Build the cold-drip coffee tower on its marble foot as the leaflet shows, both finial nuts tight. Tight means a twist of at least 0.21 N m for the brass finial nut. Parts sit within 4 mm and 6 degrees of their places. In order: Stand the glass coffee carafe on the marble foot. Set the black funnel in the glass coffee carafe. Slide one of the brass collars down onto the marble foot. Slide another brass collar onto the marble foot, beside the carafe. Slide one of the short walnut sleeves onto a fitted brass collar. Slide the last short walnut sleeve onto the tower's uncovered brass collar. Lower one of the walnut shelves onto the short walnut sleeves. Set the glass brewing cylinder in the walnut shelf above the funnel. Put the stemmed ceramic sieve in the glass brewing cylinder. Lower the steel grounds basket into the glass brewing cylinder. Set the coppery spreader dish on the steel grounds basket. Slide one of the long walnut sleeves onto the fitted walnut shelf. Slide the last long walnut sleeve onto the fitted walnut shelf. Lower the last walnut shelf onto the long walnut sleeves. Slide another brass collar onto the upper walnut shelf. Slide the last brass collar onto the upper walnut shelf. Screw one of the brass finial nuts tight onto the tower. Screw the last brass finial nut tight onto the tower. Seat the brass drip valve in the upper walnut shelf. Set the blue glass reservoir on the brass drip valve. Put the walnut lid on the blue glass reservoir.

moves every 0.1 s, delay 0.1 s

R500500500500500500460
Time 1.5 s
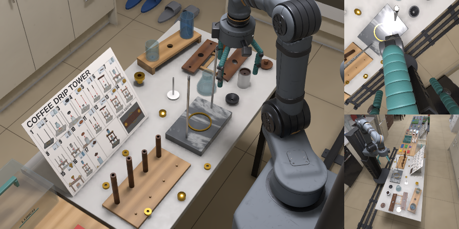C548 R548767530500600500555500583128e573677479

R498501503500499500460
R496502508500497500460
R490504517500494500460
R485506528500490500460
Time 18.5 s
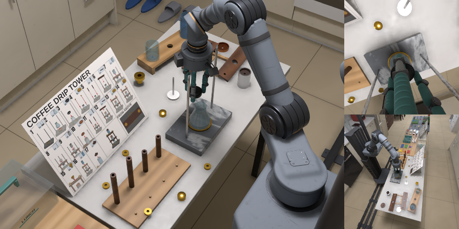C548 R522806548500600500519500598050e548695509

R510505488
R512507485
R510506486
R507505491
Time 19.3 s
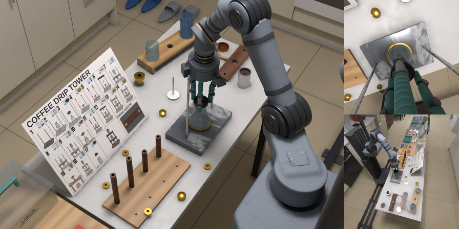C548 R527811540500600500519500598050e550693507

R500505500
R500504500
R500504500
R500504500
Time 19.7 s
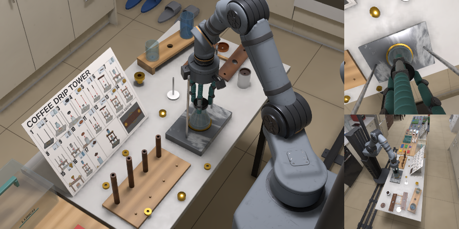C548 R527813541500600500519500598050e550695509

R500503500
hold
hold
R500500500500500500516
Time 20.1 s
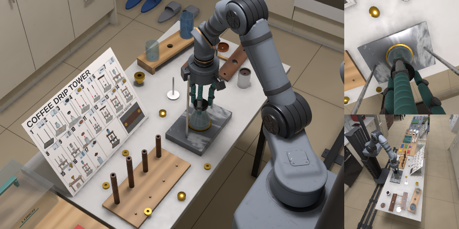C548 R527814541500600500519500598050e549695509

hold
hold
hold
hold
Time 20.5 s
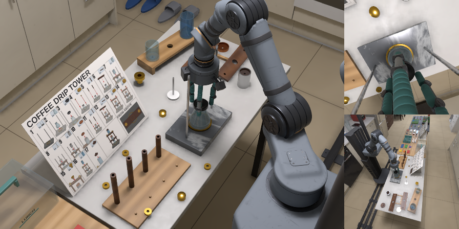C548 R527814541500600500519500598066e549695509

hold
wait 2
R500494500
R500487500
R497483502500501500500
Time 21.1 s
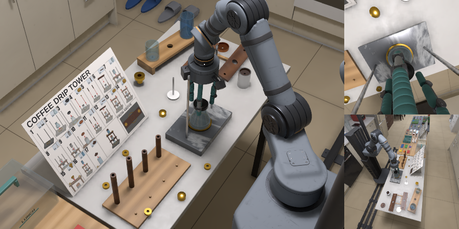C548 R527812541500600500519500598066e550695509

R492483505500502500478
R482489511500504500500
R472496518500506500500
R462500524500507499500
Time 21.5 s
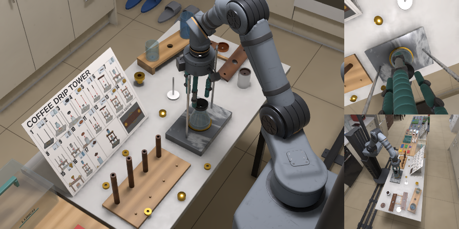C548 R522806544500600500523500597055e549693507

R456501526500509500500
R453503518501510500500
R454506507501511500500
R456509490501511501500
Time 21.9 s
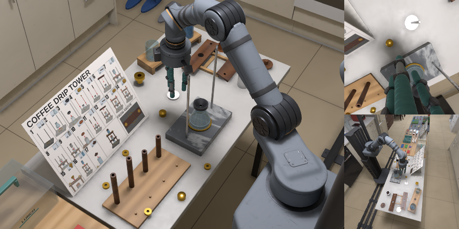C548 R503807553501600499537500593044e536703512

R461511475501511501500
R467512463501510501500
R471512457501509501500
R473512456501509500500
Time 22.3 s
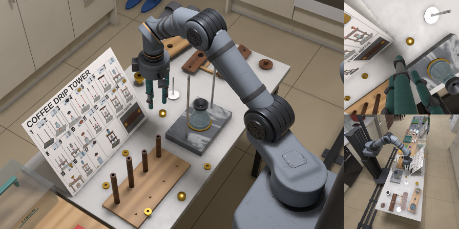C548 R487812541500600500551500586044e524707507

R474513455500509500500
R473513455500508500500
R473513455500508500500
R474513456499509500500
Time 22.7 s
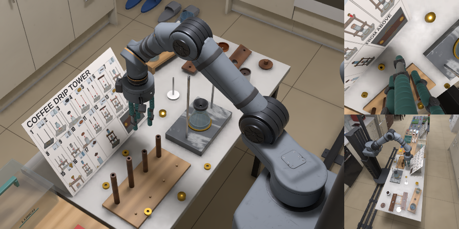C548 R475818521501600501562499578044e514706497

R474513456499509501500e481506478
R474513456500509501500e481507476
R474513455500509500500
R473513455500509500500
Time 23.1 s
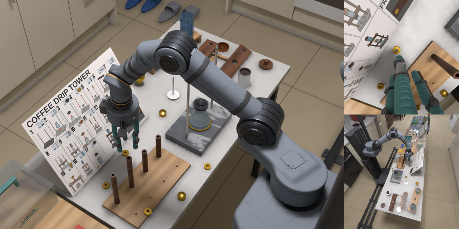C548 R464824502501600501572499569044e504709486

R473513456500509501500
R476511459499508501500
R479510465499507501500
R485507475500505500500
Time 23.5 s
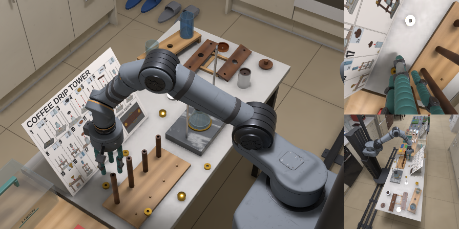C548 R453829483500600500581500559044e495713474

R491504485500503500500
R496502493
hold
hold
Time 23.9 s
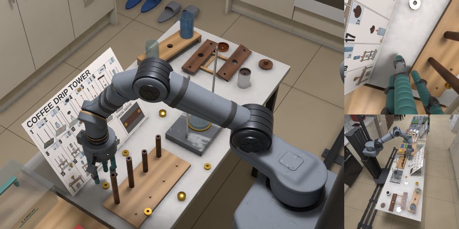C548 R449831477501600500583499555044e491716469

hold
R499506500
R498513501
R497519501
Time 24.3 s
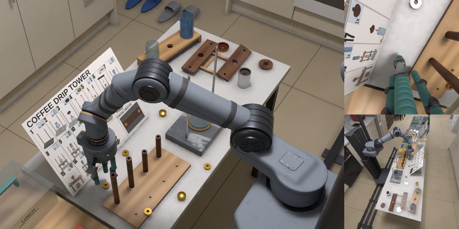C548 R449833477501600500583499556044e490717469

R498522500500499501500
R499520500
R500515500
R500508500
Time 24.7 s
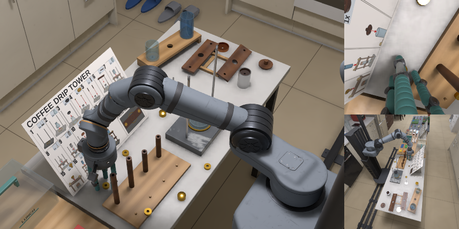C548 R448842477500600500583500556044e488723469

hold
R500501500500500500476
hold
hold
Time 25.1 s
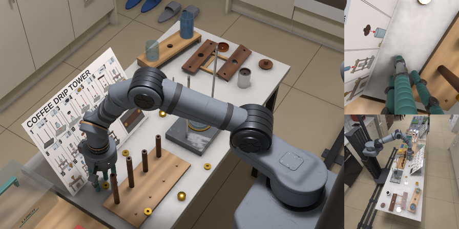C548 R448842477500600500583500556041e487724469

hold
hold
R500501500500500500495
R500500500
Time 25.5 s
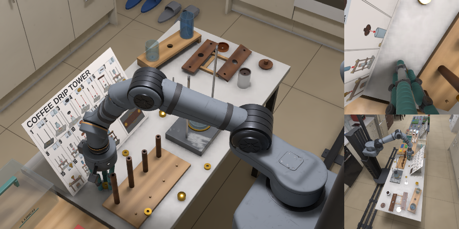C548 R448843477500600500583500556022e487724469

R500494500
R500488501
R501485500
R500487500
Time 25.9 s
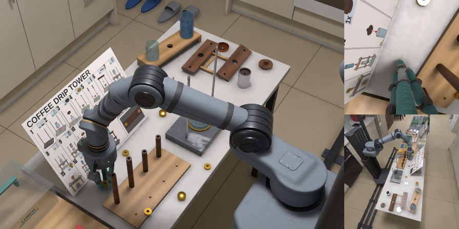C548 R448839477500600500583500556022e488722469

R500492500
hold
hold
hold
R501495499
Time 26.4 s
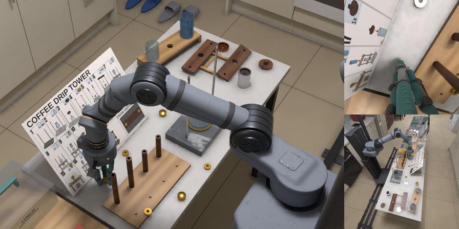C548 R448836477500600500583500556022e489720469

R504487499
R508475499
R511465499
R513457498
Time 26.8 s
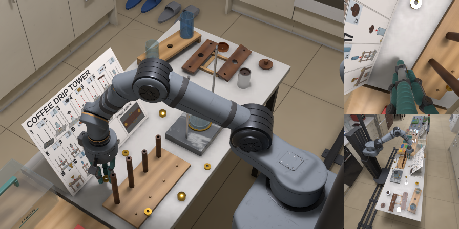C548 R450831477499600500583500556022e492715469

R515453498
R516451497
R516451497
R516451497
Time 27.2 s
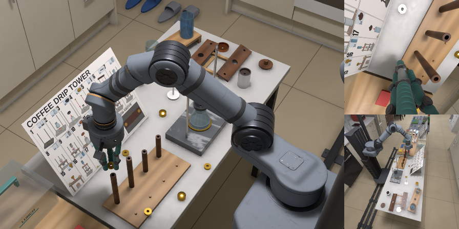C548 R456811476499600500583501556022e503700467

R516452498
R515456498
R512462499
R508472499
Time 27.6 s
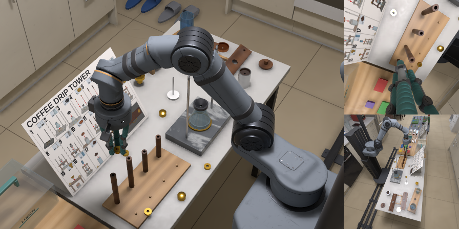C548 R463790475499600500583501556022e515688465

R505483499
R502493500
R500498500
hold
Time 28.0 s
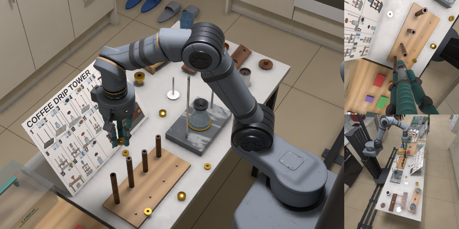C548 R465781475500600500583500556022e520686464

hold
hold
B500495500
B500486500
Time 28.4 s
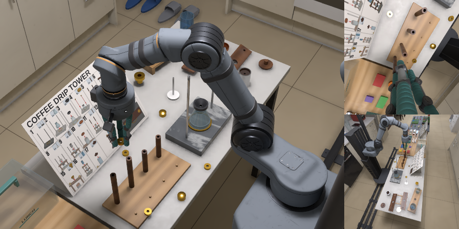C548 R465781475500600500583500556022e519686464

B500476500
B500467500
B500459500
B500451500
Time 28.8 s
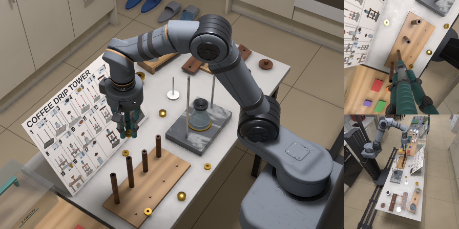C548 R472781484500600500583500556022e525686472

B500444500
B500439500
B500436500
B501433500
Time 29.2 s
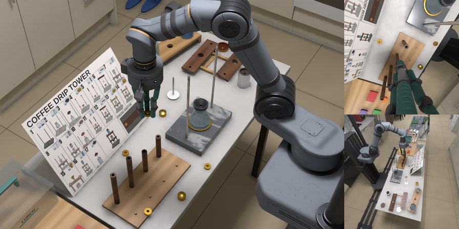C548 R485781505500600500583500556022e538686492

B501432500
B500432500
B500434500
B500437500
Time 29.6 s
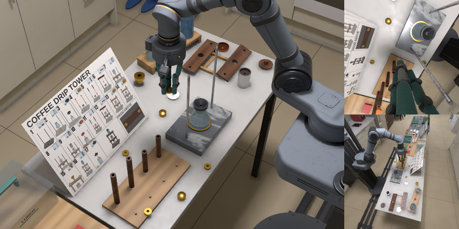C548 R502781531500600500583500556022e554686517

B500441499
B500447499
B500454500
B500462500
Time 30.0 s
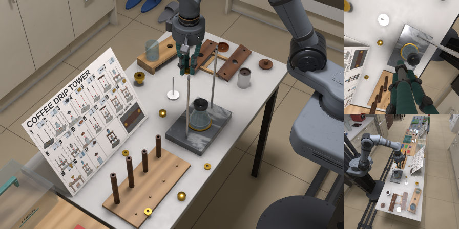C548 R515781552500600500583500556022e568686539

B500470500
B500480500
B500489500
hold
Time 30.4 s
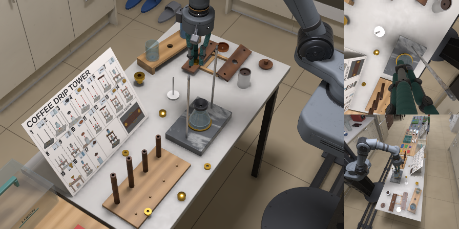C548 R522781562500600500583500556022e576686550

hold
hold
hold
hold
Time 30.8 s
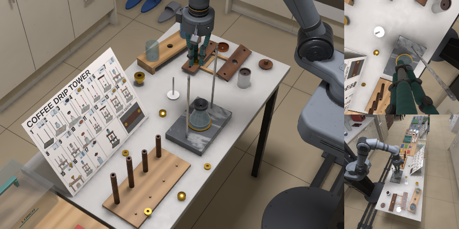C548 R522781561500600500583500556022e576686551

hold
hold
R502497503500503500500
R506494506500506500500
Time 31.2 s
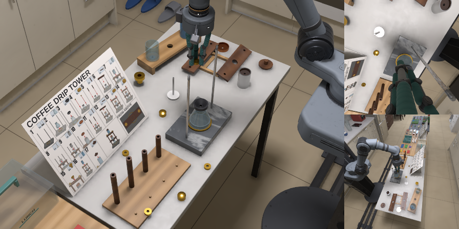C548 R522781562500600500583500556022e576686551

R511488511500511500500
R514484514500515500500
R516482514500517500500
R517482511500518499500
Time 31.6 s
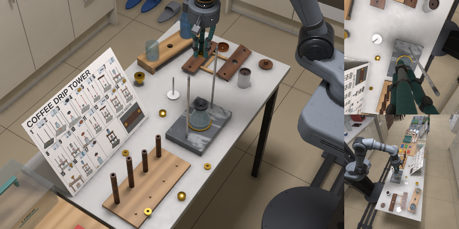C548 R527776567499600500592501540022e581683552

R517481508500518499500
R516481505500518499500
R517482501500518499500
R517482498500518499500
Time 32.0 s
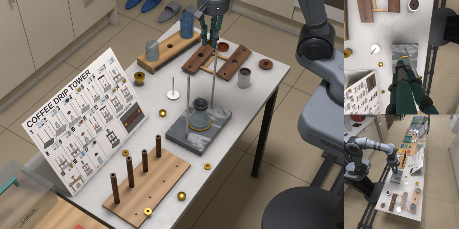C548 R534767570500600500599500513022e589680553

R517481494500518500500
R517481491500518500500
R517482488499518499500
R516484486499517499500
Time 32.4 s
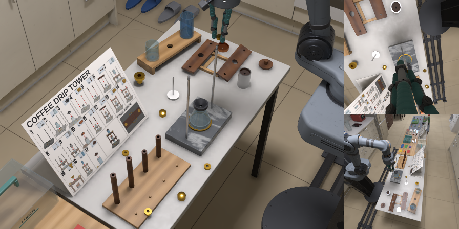C548 R542759567499600500599501485022e597678549

R512488489500512499500
R507492493500508499500
R503496496
hold
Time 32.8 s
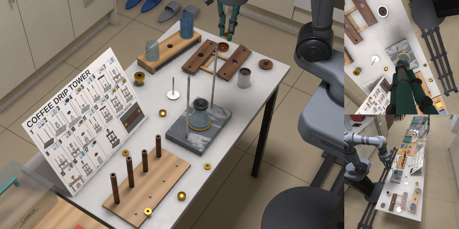C548 R546754563500600500595500469022e603676546

hold
R496502498
R492504497
R486507494
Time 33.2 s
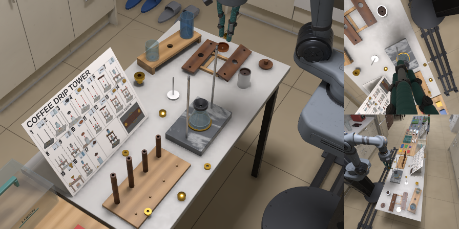C548 R545754562500600500595500469022e602676546

R481508492
R483507493
R489505495
R495505498
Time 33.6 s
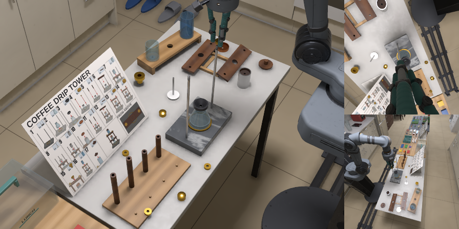C548 R538758559501600500595499469022e596677545

R499506500
R501507500
R501506500
R500506500
